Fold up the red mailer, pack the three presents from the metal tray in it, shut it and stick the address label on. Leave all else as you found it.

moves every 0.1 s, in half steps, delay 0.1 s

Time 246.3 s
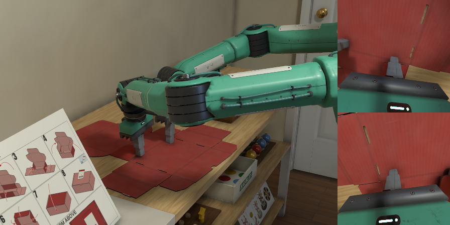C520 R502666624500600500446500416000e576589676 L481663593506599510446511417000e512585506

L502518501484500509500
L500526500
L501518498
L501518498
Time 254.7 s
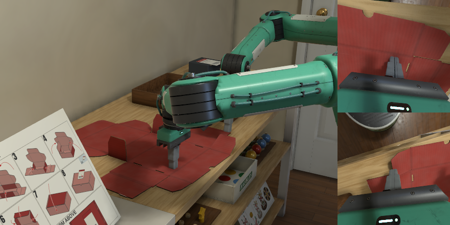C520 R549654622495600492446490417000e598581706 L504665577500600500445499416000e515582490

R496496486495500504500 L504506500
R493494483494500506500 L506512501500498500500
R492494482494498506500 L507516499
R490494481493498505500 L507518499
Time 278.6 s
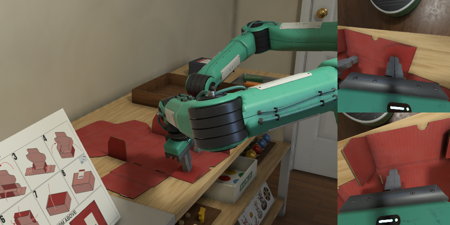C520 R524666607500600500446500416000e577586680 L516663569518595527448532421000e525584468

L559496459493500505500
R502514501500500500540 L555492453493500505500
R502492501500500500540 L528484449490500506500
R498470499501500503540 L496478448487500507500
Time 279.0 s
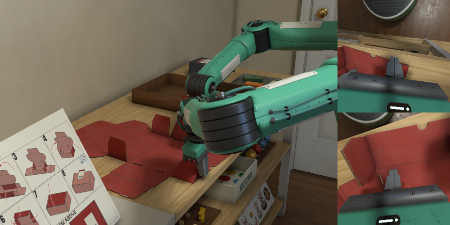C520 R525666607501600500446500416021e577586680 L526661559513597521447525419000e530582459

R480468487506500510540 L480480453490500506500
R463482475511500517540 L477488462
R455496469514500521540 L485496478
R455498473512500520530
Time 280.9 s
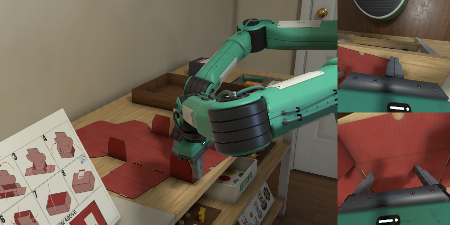C520 R514665600484598510446500416109e572584669 L521658552511598517447520418000e533580455

R502532501 L485482510e491488509
Re500516496 L482472513
L475464516
L472462519
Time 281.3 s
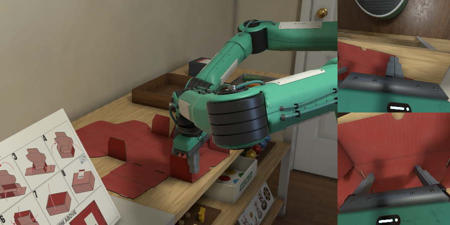C520 R514666600483598511446500416109e572584668 L517653554511598517447520418000e531577458

L464466524
L455472528502500501500
L453482531
R502532501 L453488531
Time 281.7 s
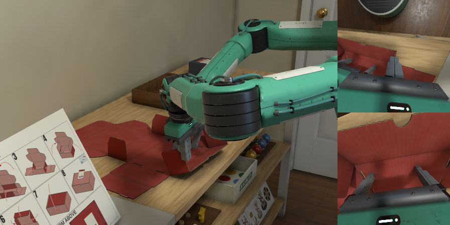C520 R514666600483598511446500416109e571584668 L510646558512598517447521418000e527575463

L456498531
L458506527
L462514525
R502532501502500501500 L467518523
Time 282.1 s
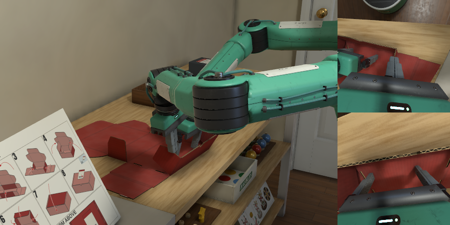C520 R514666600484598511446500416109e571584668 L501645564512598518446521418000e523576469

R502532501508500514500 L482518513
R502530501518500526500
R502530501520500529500 L501510498
R502530501519500528500 L501508498498502499500
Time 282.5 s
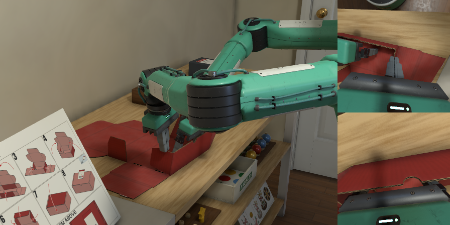C520 R514665600471594519446500416109e570581666 L498645567511598518446521418000e522576471

R502530501513500518500 L492496502498514504500
L488484505497528505500
L488476509497536505500e490484515
L486474508499538506500e490484518
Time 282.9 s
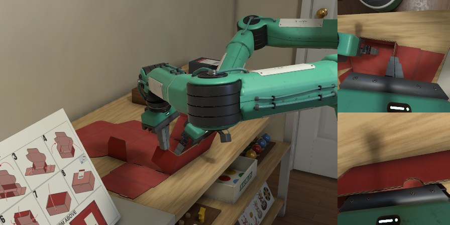C520 R514665600461589525445500416109e570580664 L497643567512598515435519427000e521575474

L479482514499538506500e489490524
L470494518499536506540
L464498524499536506540
L464498524499536506540
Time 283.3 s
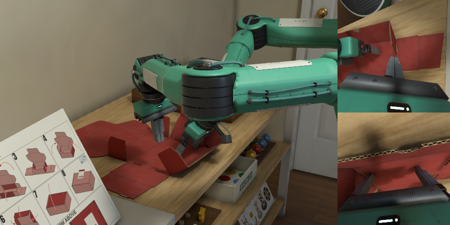C520 R514665600460588526445500416109e570580664 L491640570511599511416515448015e518573480

L467498523499538506540
L465498522499538506540
L465500522497536505540
L465500522497536505526e489496542
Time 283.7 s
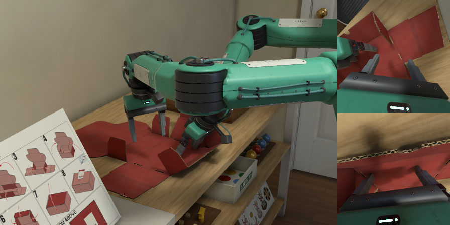C520 R514665600460588526445500416109e570580664 L484639575510599507404511475094e515574488

L464500524499536506500e489494542
L464498524499536506500
L465498522499536506500
L465502522499536506500
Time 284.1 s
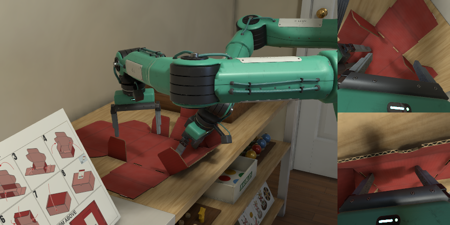C520 R514665600460588526445500416109e570580664 L476639580507600503400507502110e513573497

L467506523499536506500
L469512524500538504500
L470518522500538504500
L470522522499536506500
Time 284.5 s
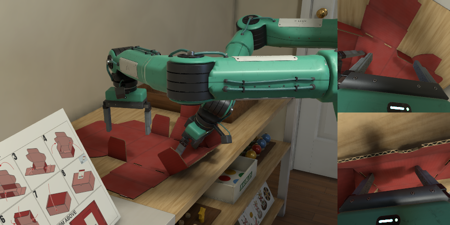C520 R514665600460588526445500416109e570580664 L469641584504600501405504530110e512575505

L471520523499536506500e496502541
L474518522499534506500e497502539
L483510514500520504500
hold
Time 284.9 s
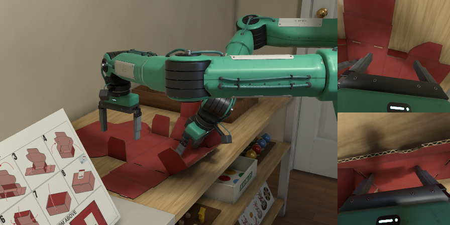C520 R514665600460588526445500416109e569579664 L463645589501600500416501554110e511576512

hold
L500500500
L500500500500500500500
hold
L515490490
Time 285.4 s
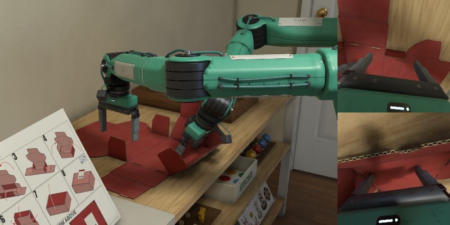C520 R514665600460588526445500416109e569579664 L463645589500600500416500555110e511576512

L542472473501500503500
L561462458
L570464451502500501500
R502532501495500493500e501522498 L571476452502500501500e515482426
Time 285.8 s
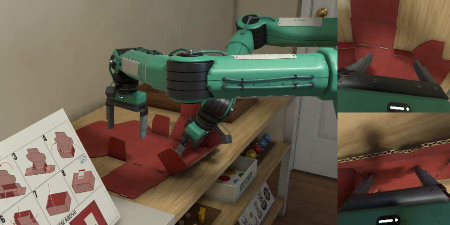C520 R514665600460588526445500416109e570579664 L473639583498600501416498555110e513572497

R502534501489500483500 L572488451e519484428
R502534501486500476500 L575494450500500500500
R502534501484500475500 L575502450502500501500
R504534502484500475500 L569514453
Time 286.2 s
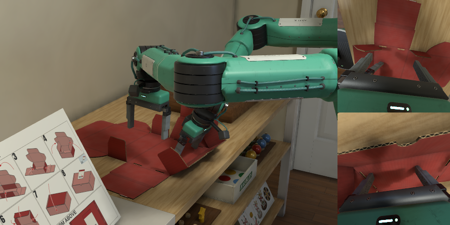C520 R513665600471594519445500416109e571581667 L489636572496600502416496554110e518571481

R504534502484500475500 L560532460500500500500
R504532502487498482500 L538540475502500501500
L514538492502500501500
L495528504501500503500e497504505
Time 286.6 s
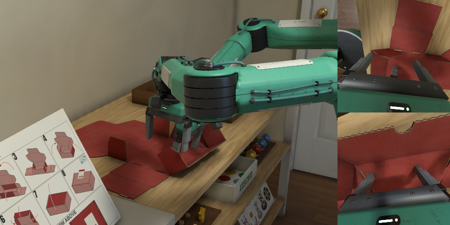C520 R513666600485598510445500416109e571583668 L499643565495600504416494554110e521574474

L486516513503500504500
L479504518503500504500
L472494519503500504500
L465490522503500504500
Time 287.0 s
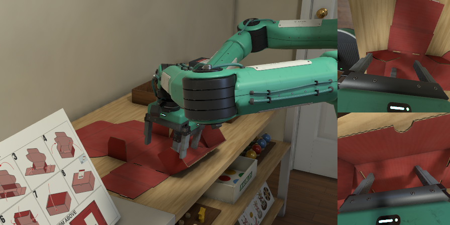C520 R513666600485598510445500416109e571583668 L496645567493600505416491554110e520574476

L463494526502500505500
L462500527503500506500
L463506526503500506500
L465512522504500505500
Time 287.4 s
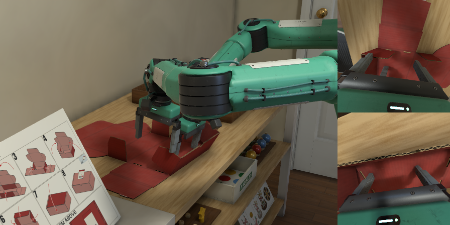C520 R513666600485598510445500416109e571583668 L488643572490599506417488554110e517574482

L467516523
L475518516
hold
R504530502503500504500 L496510503
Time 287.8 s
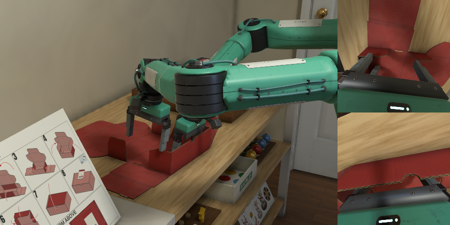C520 R513666600485598510445500416109e571583668 L483645576490599507417488554110e516575485

R504530502508500514500
R504530502513500518500
R504530502514500521500
R504530502514500521500 L500510500501500503500
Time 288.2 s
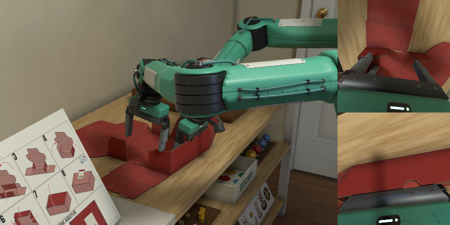C520 R513665600474595517445500416109e570580666 L483645576490599507417487554110e516575486

R504530502514500521500
R502530501510500515500
R503532499507498508500
hold
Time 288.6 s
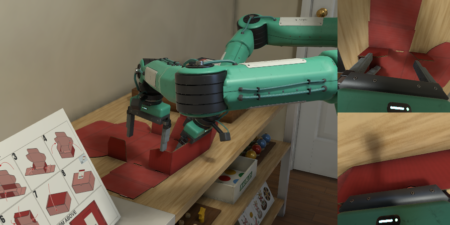C520 R513665600463590524445500416110e570579664 L484644575491599506417489555110e516575486

hold
hold
L492496502
L491482504e501486494
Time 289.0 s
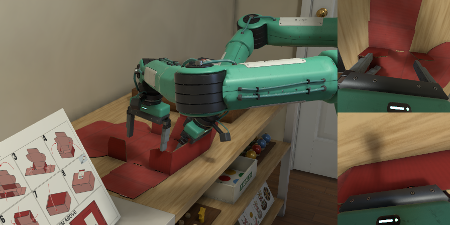C520 R513665600463590524445500416110e570579664 L483644576491599506417489555110e516575486

R504532502 L472480519501500503500
R504532502503500504500 L447486535496500495500
L435498544494500490500
L437508545494500490500
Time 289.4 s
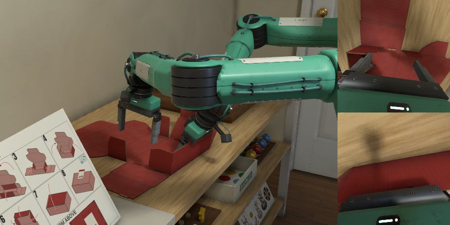C520 R514665600461589525446500416110e570579664 L473641582494600504417493555110e513574496

L440518543493500492500
L445524538495500493500e491514584
L467518523
L487504507
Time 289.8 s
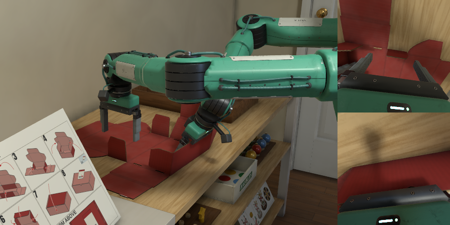C520 R514665600461589525446500416110e570579664 L462646589500600500416500555110e511576512

L498498499499500502500
hold
L502510501
L503546499
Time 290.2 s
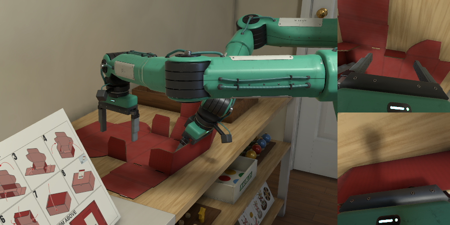C520 R514665600461589525446500416110e570579664 L462646589500600500416500555110e511576512

L506578497
L514564492
L518530487
L518496487e501492482
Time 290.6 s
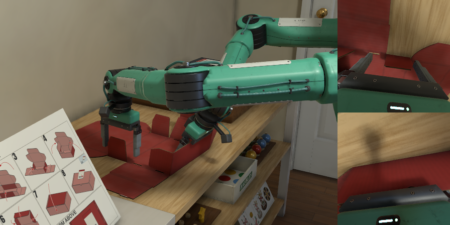C520 R514665600461589525446500416110e570579664 L465658587500600500416500555110e511583510

L515476490498500499500e501482485
L521466486497500494500e500480487
L528464481494500490500
L536464476492500489500
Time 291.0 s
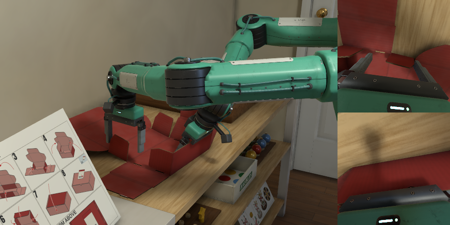C520 R514665600461589525446500416110e570579664 L468651585501600499416502555110e511578506

L542470473492500486500
L544478469490500485500
L545486468488500484500
L547496469
